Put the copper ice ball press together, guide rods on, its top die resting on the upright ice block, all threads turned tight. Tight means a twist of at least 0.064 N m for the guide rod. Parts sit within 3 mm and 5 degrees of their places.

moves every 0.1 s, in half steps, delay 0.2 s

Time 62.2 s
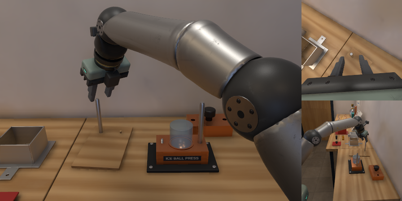C523 R463570417469586541580500560039e533531320

R487538518
R492520511
R497508504
hold
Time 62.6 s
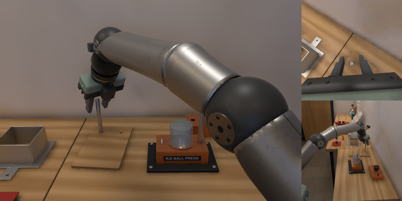C523 R459580422469586541580500560039e530539325

R500498500500500500461
hold
hold
hold
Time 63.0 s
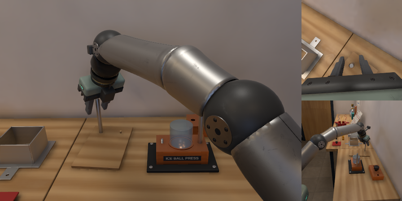C523 R459581423469586541580500560028e529540325

hold
hold
R500482500
R502464498
R516458489
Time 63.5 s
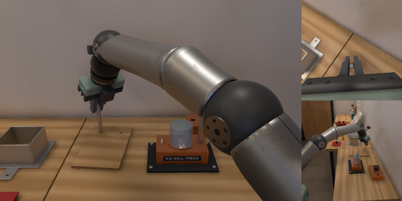C523 R459581423469586541580500560011e529540326

R533458478500502500500
R556460462500506500500
R574468451500506500500
R584474444500506500500
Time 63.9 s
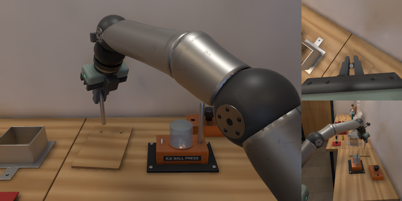C523 R463572419470586541581500559011e532535323

R586482443498506500500
R586488443498506500500
R586490445498506500500
R582494444498506498500
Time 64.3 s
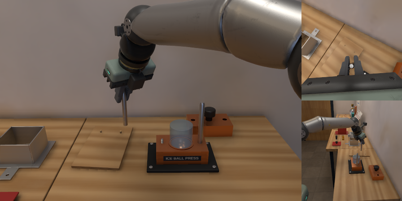C523 R482567407471586543583501555011e545516307

R579498447500506498500
R562502461500506500500
R544504473498504500500
R523504486
